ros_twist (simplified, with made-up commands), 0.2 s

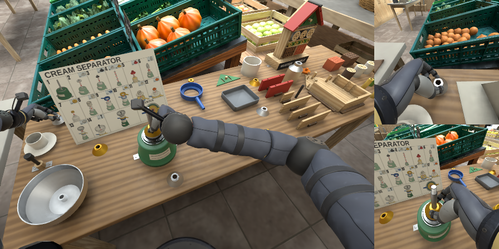R 493 162 939, 9 56 -82, 99 -14 1, 14, tips 16 26 124, 15 64 125, 7 45 62, -10 43 56, -22 42 51. L 599 654 818, 42 -39 -82, -68 -73 1, 12, tips 15 -27 124, 16 -63 126, 6 -44 65, -10 -41 58, -21 -40 52. Base. Head 6 50. Camera 127 8 1404, 63 6 -77, 10 -100 0

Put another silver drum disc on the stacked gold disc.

right_twist: {linear: {x: -0.005, y: -0.042, z: 0.045}, angular: {x: 0.00, y: 0.00, z: 0.00}}
right_gripper: {position: 0.017}
right_thumb: {thumb_x: 0.001, thumb_y: -0.015, thumb_z: 0.000}
right_index: {index_x: -0.001, index_y: 0.014, index_z: 0.000}
right_middle: {middle_x: 0.000, middle_y: 0.000, middle_z: 0.000}
right_ring: {ring_x: 0.000, ring_y: 0.000, ring_z: 0.000}
right_little: {little_x: 0.000, little_y: 0.000, little_z: 0.000}
left_twist: {linear: {x: -0.019, y: -0.006, z: 0.171}, angular: {x: 0.00, y: 0.00, z: 0.00}}
left_gripper: {position: 0.000}
left_thumb: {thumb_x: 0.000, thumb_y: 0.000, thumb_z: 0.000}
left_index: {index_x: -0.002, index_y: 0.005, index_z: -0.002}
left_middle: {middle_x: 0.000, middle_y: -0.005, middle_z: -0.004}
left_ring: {ring_x: 0.000, ring_y: 0.000, ring_z: 0.000}
left_little: {little_x: -0.001, little_y: -0.005, little_z: -0.003}
cmd_vel: {linear: {x: 0.000, y: 0.000}, angular: {z: 0.00}}
head: {pan: 0.00, tilt: 0.00}
